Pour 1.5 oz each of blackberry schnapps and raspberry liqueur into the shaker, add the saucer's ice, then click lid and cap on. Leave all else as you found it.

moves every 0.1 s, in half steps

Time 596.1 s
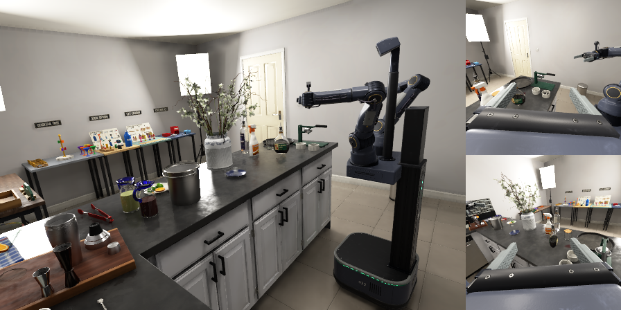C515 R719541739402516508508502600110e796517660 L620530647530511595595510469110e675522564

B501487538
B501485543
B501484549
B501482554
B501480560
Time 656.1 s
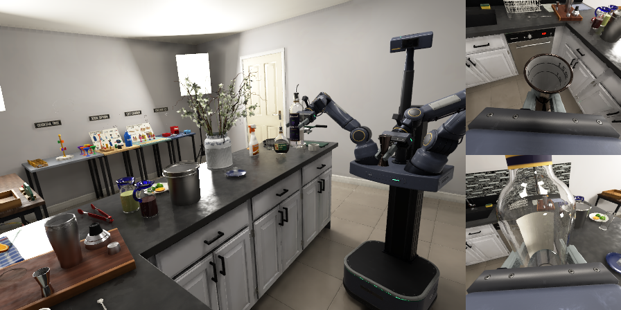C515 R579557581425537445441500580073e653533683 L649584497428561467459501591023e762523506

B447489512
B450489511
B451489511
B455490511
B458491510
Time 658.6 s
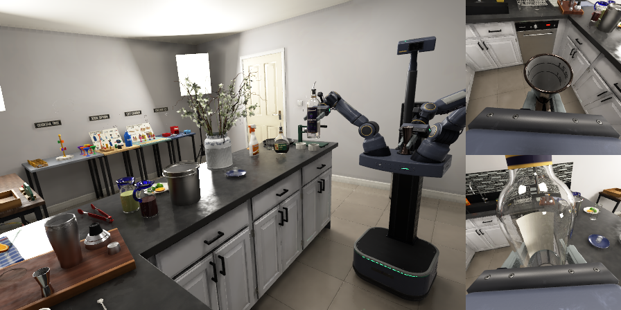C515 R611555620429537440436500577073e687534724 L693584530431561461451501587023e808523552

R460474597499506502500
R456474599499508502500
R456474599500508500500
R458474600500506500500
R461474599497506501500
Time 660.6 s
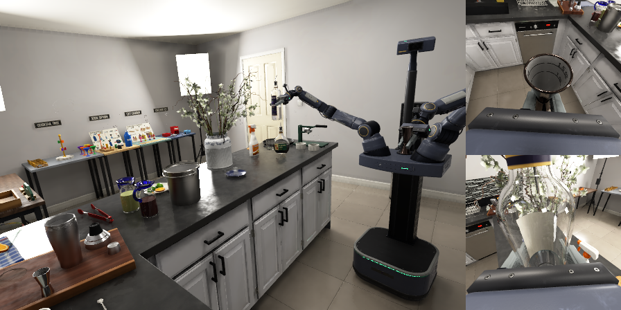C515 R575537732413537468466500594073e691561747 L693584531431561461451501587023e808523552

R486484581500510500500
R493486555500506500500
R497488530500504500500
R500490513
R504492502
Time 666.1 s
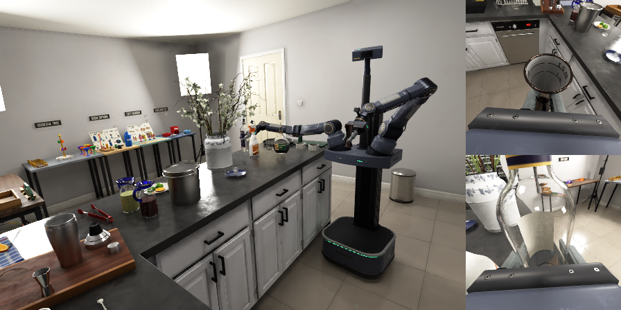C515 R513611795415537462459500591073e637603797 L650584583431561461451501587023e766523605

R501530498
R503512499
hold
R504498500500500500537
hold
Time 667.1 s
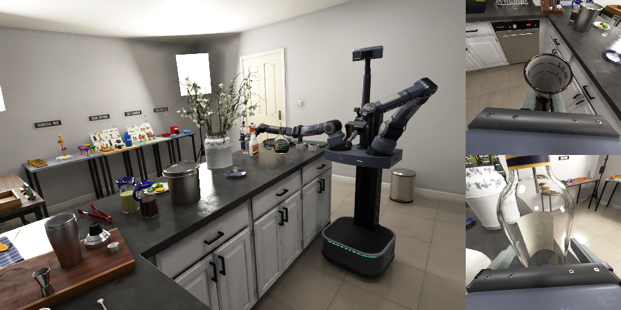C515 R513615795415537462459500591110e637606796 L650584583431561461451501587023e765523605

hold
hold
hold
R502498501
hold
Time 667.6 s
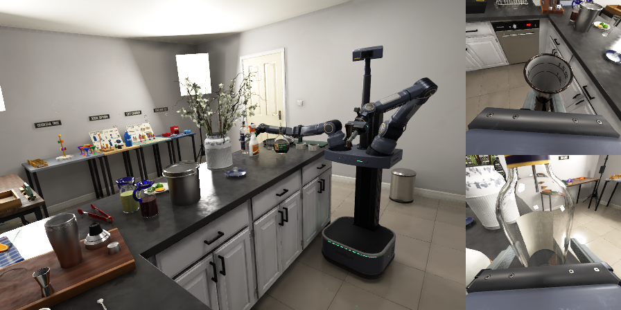C515 R513615795415537462459501591110e637606796 L650584583431561461451501587023e765523605

R502496501
hold
hold
R512484504
R521466507
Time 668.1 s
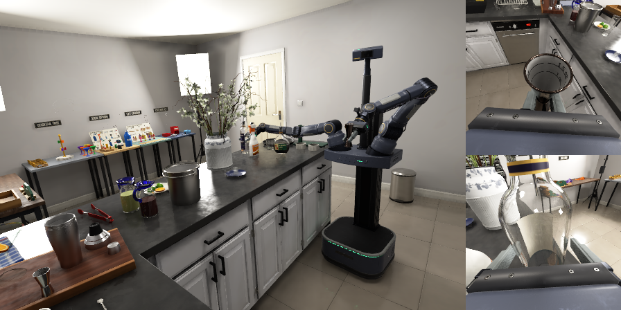C515 R514613796415537462459500591110e637605796 L650584583431561461451501587023e765523605

R535440512
R542418515
R539402516
R535396512
R531394510
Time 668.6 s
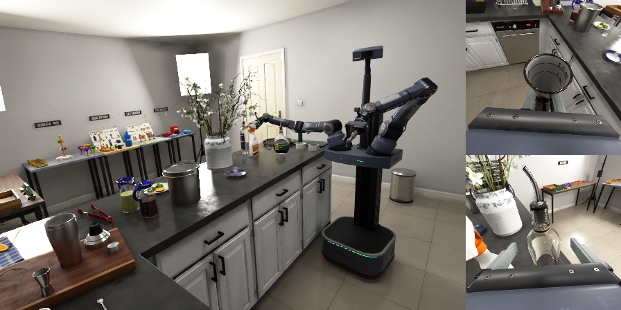C515 R523589799415537462459500591110e644594803 L651584583431561461451501587023e765523605

R530390511502502501500
R527392512502504501500
R529394513500506500500
R528396515500510500500
R525406513500512500500
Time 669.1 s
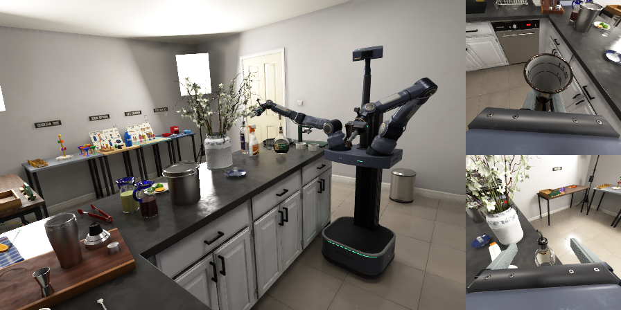C515 R529563803413537467464500593110e648577804 L650584583431561461451501587023e765524605

R519428510500510500500
R513454505
R508476502
hold
hold
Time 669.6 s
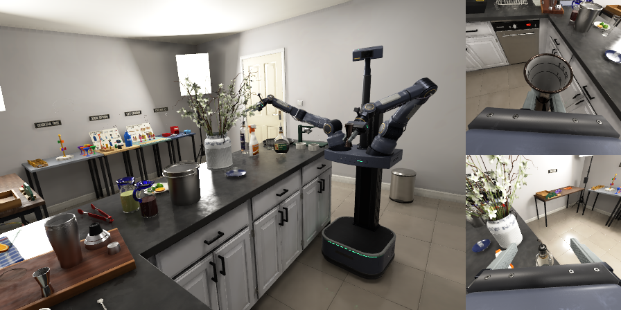C515 R532552804412538471468500595110e649569803 L650584583431561461451501587023e765524604

hold
B501501498
B504505494
R504496500500502500500 B508511487
B512517480
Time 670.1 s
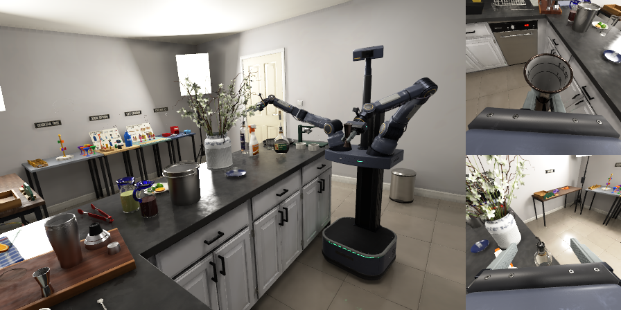C515 R535552806411538474472500596110e651569802 L647584582430561463454501589023e764523601

B516522473
B521527467
B525532460
B529536455
B532541449
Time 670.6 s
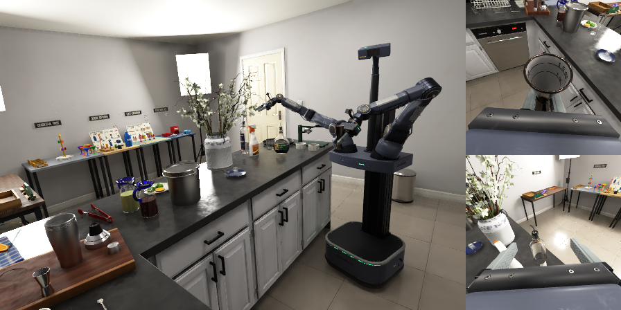C515 R553552813408538487486500599110e666569793 L631584575425561474467501594023e750524578

B534543446
B538547440
B541550437
B542552435
B544554432
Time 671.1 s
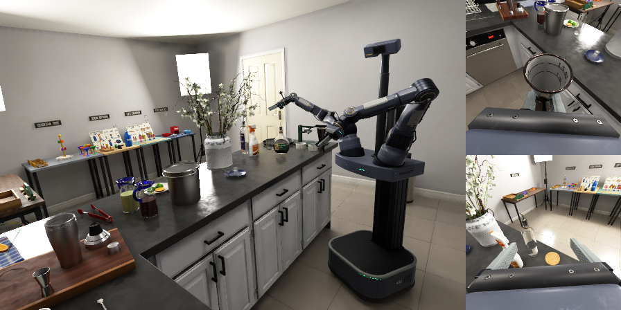C515 R583552817408538509510500600110e688569773 L603584568421561492490501600023e720524545

B544553431
B546555429
B546556429
B545555431
R501498498 B544554432
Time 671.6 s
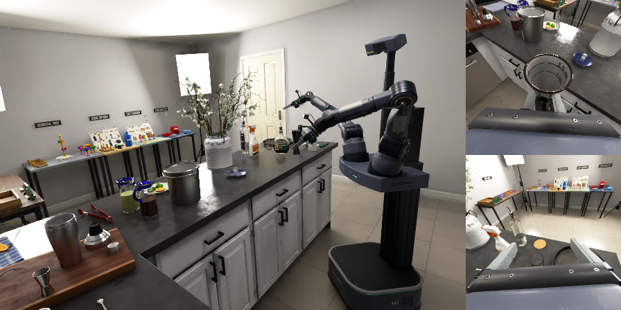C515 R614552815413538531533500594110e706569744 L573584568422561511515501599023e677524515

B542551434
B540549437
B538547440
B537545443
B534542447
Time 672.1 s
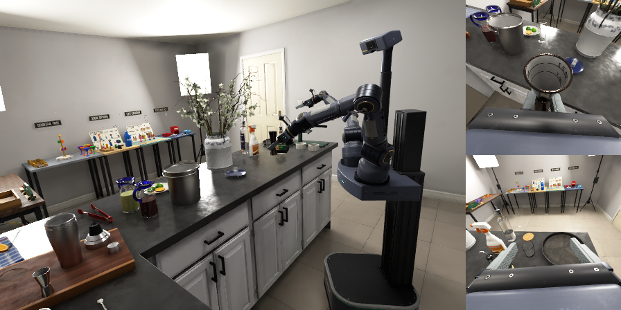C515 R645552805424538552556500583110e715569715 L542584577427561531540501592023e633524500

B530538453
B526534457
B522529464
B518524471
B514519477
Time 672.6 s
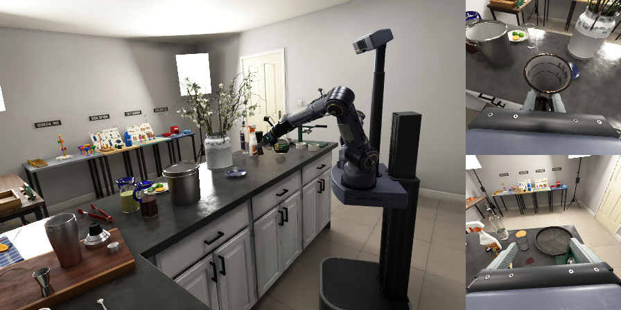C515 R660552796432538563568500574110e718569695 L526584585432561541552501585023e603523495

B510514483
B506508490
hold
hold
hold
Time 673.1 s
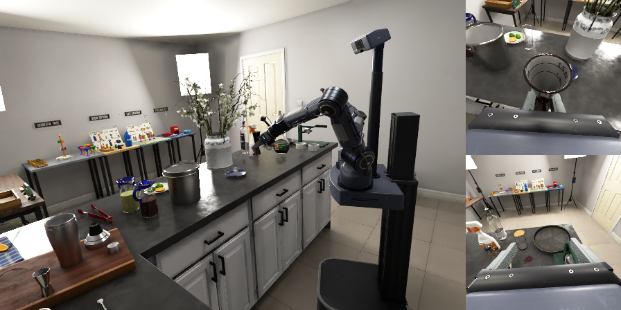C515 R663552795433538564569500572110e718569691 L524584587433561543554501584023e597523495

hold
hold
R492506489500498500500 L507502508500502500500
R483520480500496500500 L516506522500506500500
R468540467500492500500 L527514546500512500500
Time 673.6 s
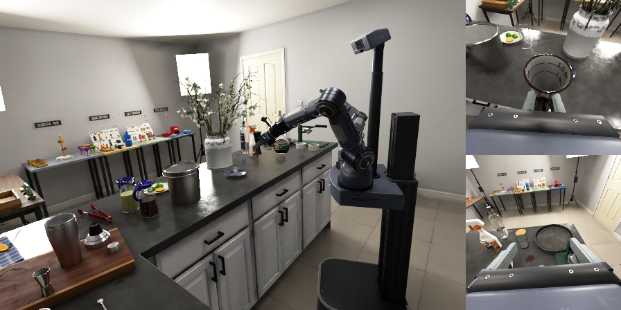C515 R661555793432538563568500573110e719571691 L525585589434561544556501583023e595524496

R452554454500490500500 L537520567500518500500
R441566448498488499500 L546526583500520500500
R437570444499486497500 L550528590502522501500e443530542
R435572443501486498500 L551528595502524501500e441536548
R437570444500486500500 L552528593501524498500
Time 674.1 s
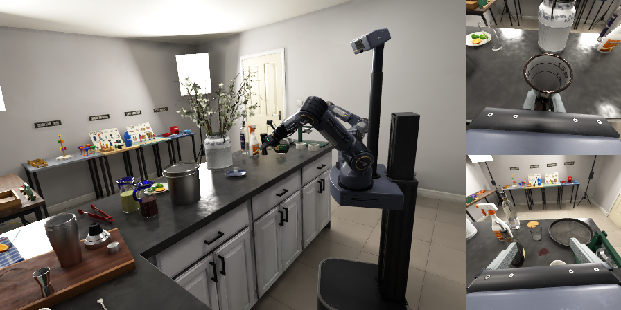C515 R645573780426539556560499580110e726583687 L537592613444561556571501570023e581531506

R440572443498486499500 L552528593501524498500
R440570443498486499500 L552526593500524500500
R437570444498486499500 L552528593502524501500
R436570446498486499500 L553528592502524501500e462540571
R438572447500486500500 L551528591500524500500e468542573
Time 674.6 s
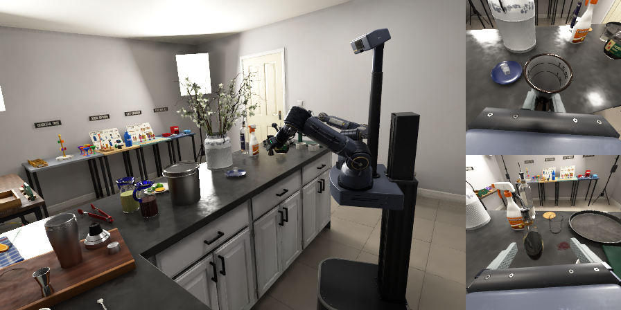C515 R625595764420540544548500588110e728593687 L553602642460561568586501550023e570541526

R439572454500488500500 L550526590500522500500
R444566477498492499500 L552526589502522501500
R450556496 L553526592502524501500
R465540506501498498500 L548526584501522498500
R479524505 L543522573501520498500
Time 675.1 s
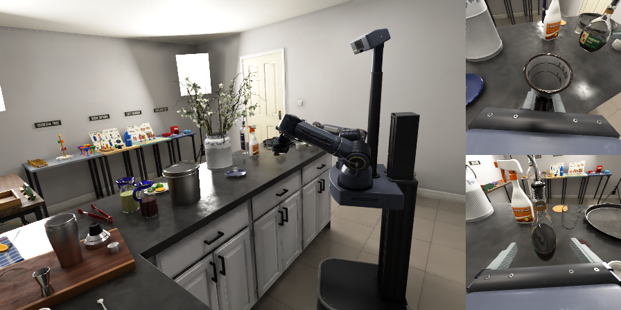C515 R612611761418541540543500590110e722601690 L566610667475562575595500531023e566550547

R493508501 L531514548502514501500
L519508528500508500500e500522530
L508500511500504500500
hold
hold
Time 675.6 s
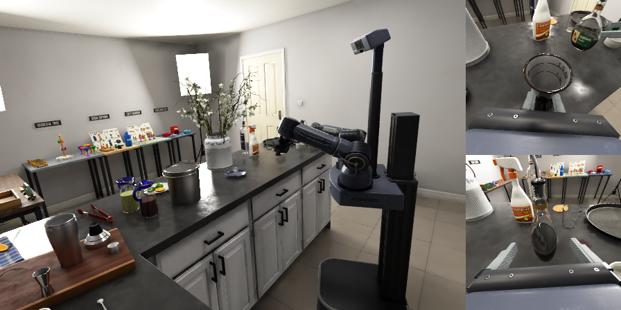C515 R612612761418541540543500590110e721602691 L570611673479562576597501526023e567555554

R501498498 L502498496
hold
hold
R492508502500498500500
R477522508499496502500
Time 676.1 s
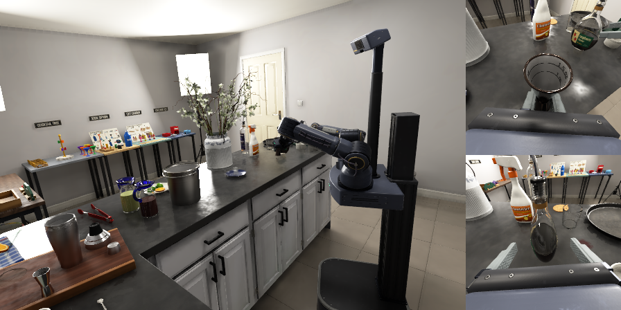C515 R610613762417541539542500591110e720603691 L570611673479561576597501526023e567555554

R459538517499494502500
R448548525500494500500
R444544525502496501500
R449532520
R464518513500500500500
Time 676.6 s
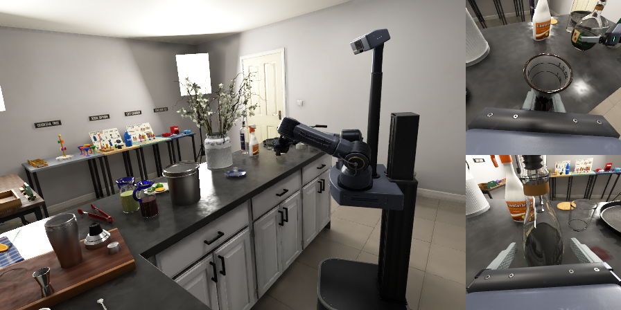C515 R596625769416540535539500592110e706611697 L570612673479562576597500526023e567555554

R477508506
R487504502
hold
hold
R504496497500500500460
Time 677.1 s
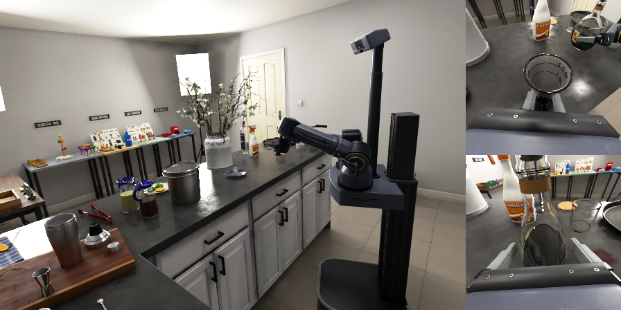C515 R594626770416540535539500592110e702611698 L570611673479561576597500526023e567555554

R502496496500500500460
R502496496500500500460
R501498498500500500460
R501498498500500500460
R500498496502500501460
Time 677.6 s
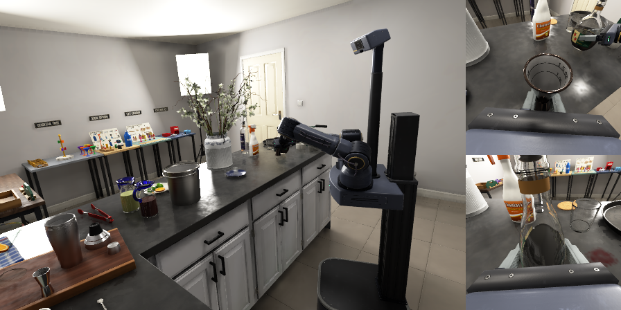C515 R594626770416541535539501592078e702611698 L570611673479561576597500526023e567555554

R500498496502500501490
R502498496500500500490
R501498498500500500490
hold
hold
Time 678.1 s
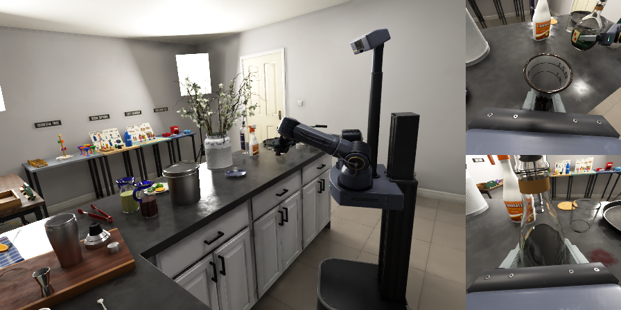C515 R594626770416540535539501592078e702612698 L570612673479561576597500526023e567555554

hold
hold
R502486496
R500470496
R498442490503500499500
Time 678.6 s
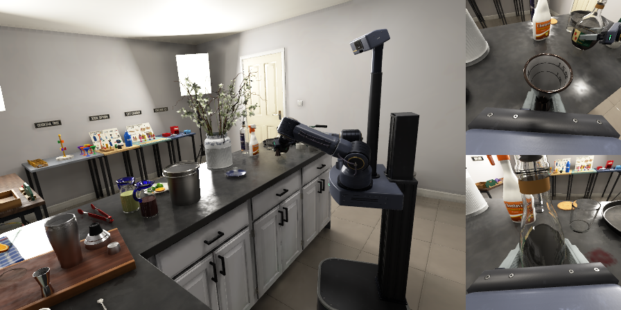C515 R594623770416542535539501592078e703610698 L570612673479562576597500526023e567555554

R497420480509498500500 L503496495
R493430449518492496500e519468499
R485456422528488490500
R482476411533488488500
R482484407533486488500
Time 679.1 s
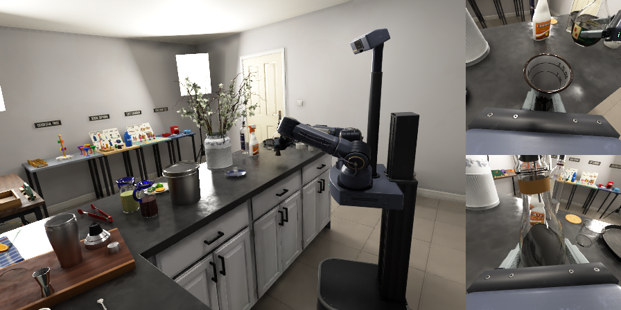C515 R591612755417541537532480593078e709599698 L570612673479562576597500526023e567554554

R482486407532486487500e516476495
R481486408532486487500
R480486410532486487500
R482486414532486487500e492502502
R485484426533488488500e491506504
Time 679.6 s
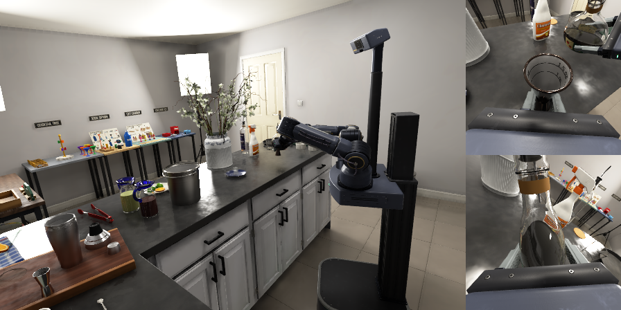C515 R585610731418541539515450585078e711594697 L570611673479561576597500526023e567554554

R489480440535492489500
R491478457535494489500
R494474469535496489500
R499474481535498489500
R501470489535498489500e488488505
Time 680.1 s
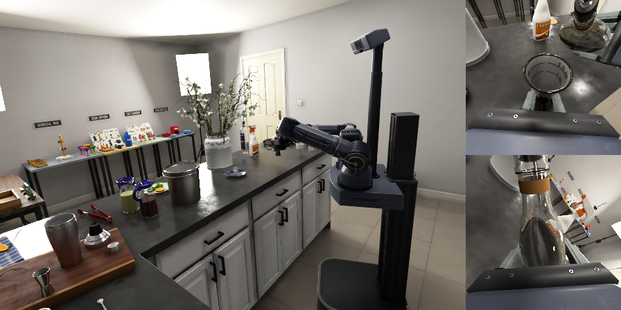C515 R583605721421536549502421562078e707591699 L570612673479562576597500526023e567554554

R501470494536498492500e490488506
R499470493536500492500e490488506
R498470490534500491500e487492507
R499472488532500492500e484490505
R499478488522500496500e489488503
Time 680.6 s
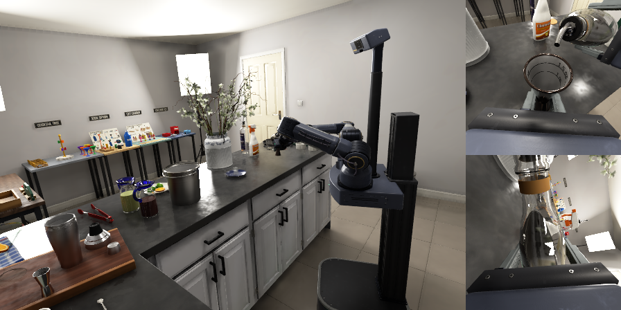C515 R582599719424527559494406535078e704587701 L570612673479562576597500526023e567554554

R500486491513500498500e492496502
R501490494507500499500e499498502
Re502500501
hold
hold
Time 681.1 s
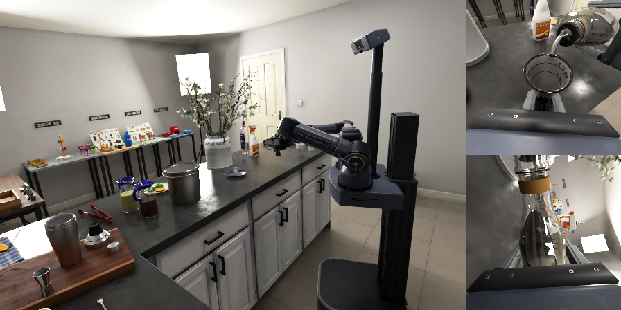C515 R582598719424525560493405531078e703586701 L570612673479562576597500526023e567554554

hold
R504484497506500501500
R504474497512500499500
R503460499518500496500
R503446499525500495500
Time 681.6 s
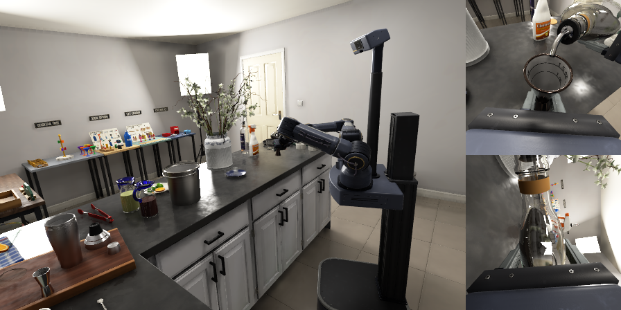C515 R582593719424521562490403521078e703583701 L570612673479561576597500526023e567554554

R503434499533500493500
R502428496536500492500e494452494
R500426491537500490500e494454494
R500426487539500491500
R498428483538500493500
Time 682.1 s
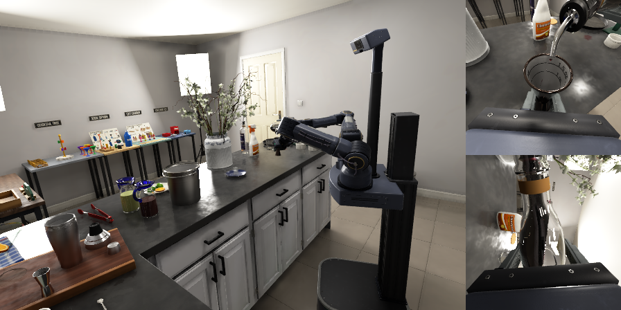C515 R582575718426506567481403487078e701569699 L570612673479562576597500526023e567554554

R496432478536500492500
R494432472537500490500
R494434469536500492500
R494440469533500493500
R494450472529500493500e486466488
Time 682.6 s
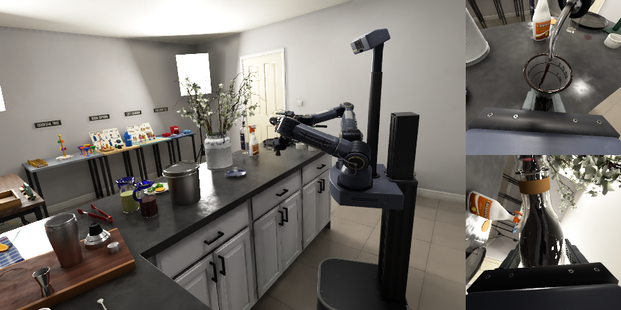C515 R580560711425493566472413459078e698554694 L570612673479561576597500526023e567554554

R496462478521500495500e490478493
R499476486512500499500e493488496
R501486494e496496498
R502492496e497500501
Re497502501
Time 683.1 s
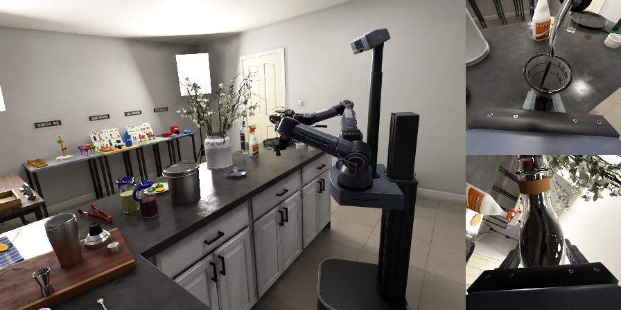C515 R579555709425488565470419450078e697550693 L570612673479562576597500526023e567554554

hold
hold
R502492496
hold
hold
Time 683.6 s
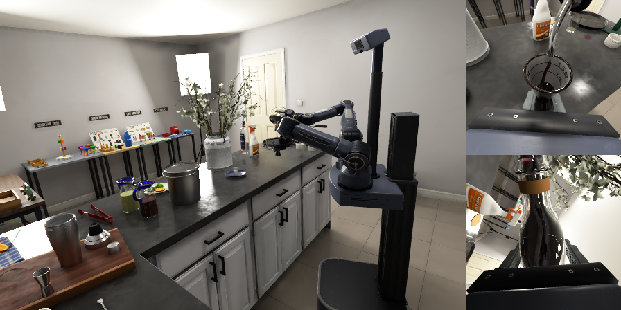C515 R579555709425488565470419450078e697550692 L570612673479561576597500526023e567554554

hold
hold
hold
hold
hold
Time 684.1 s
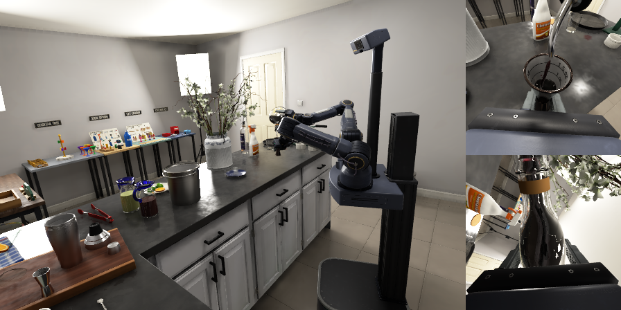C515 R579555709425488565470419450078e697550692 L570612673479561576597500526023e567554554

hold
hold
hold
hold
hold
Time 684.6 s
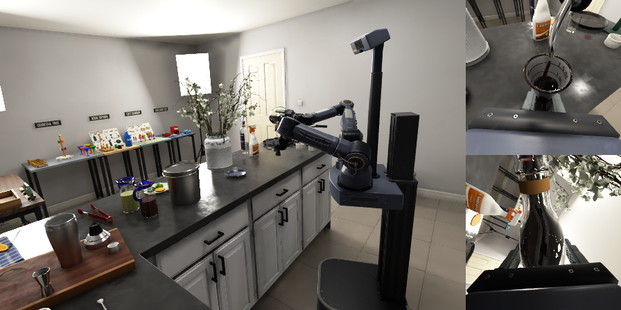C515 R579555709425488565470419450078e697550692 L570612673479562576597500526023e567554554

hold
hold
hold
hold
hold
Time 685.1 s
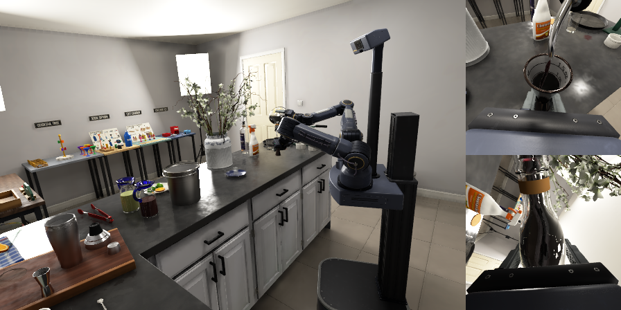C515 R579555709425488565470419450078e697550692 L570612673479562576597500526023e567554554

hold
hold
hold
hold
hold
